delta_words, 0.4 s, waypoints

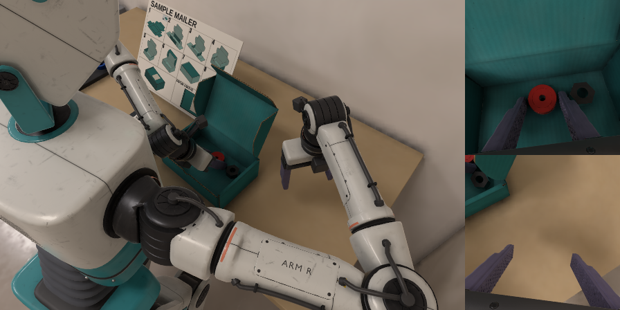R 182 649 441, 8 98 16, 98 -11 17, 100. L -56 771 593, 39 82 42, 73 0 -68, 57. Base. Camera 790, 0 78 62, 100 0 0

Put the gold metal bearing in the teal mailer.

R right 0 L left 4 up 77 away 3 tipaway 0 close 1
